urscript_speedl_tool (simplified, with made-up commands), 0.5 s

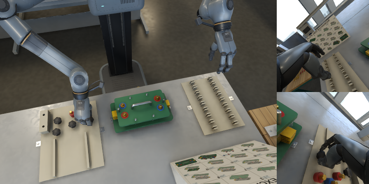R -221 774 311, -1 100 0, -1 0 -100, 13, tips 15 25 123, 25 65 125, 6 44 69, -13 41 61. L 342 563 482, 4 98 -18, -24 18 95, 67, tips 16 -5 124, 27 -88 125, 6 -88 125, -13 -40 67. Base. Camera 803, 1 86 52, 100 -2 0

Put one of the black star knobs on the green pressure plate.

right: speedl(in_tool([0.001, 0.000, -0.057, 0.00, 0.00, 0.00]), a=5)
right: rq_move(255)
right: set_thumb([0.000, 0.000, 0.000])
right: set_index([0.000, 0.000, 0.000])
right: set_middle([0.000, 0.000, -0.009])
right: set_ring([0.000, 0.002, -0.006])
left: speedl(in_tool([0.000, 0.000, 0.000, 0.00, 0.00, 0.00]), a=5)
left: rq_move(77)
left: set_thumb([0.000, 0.000, 0.000])
left: set_index([0.000, 0.000, 0.000])
left: set_middle([0.000, 0.000, 0.000])
left: set_ring([0.000, 0.000, 0.000])
set_base([0.000, 0.000, 0.000])
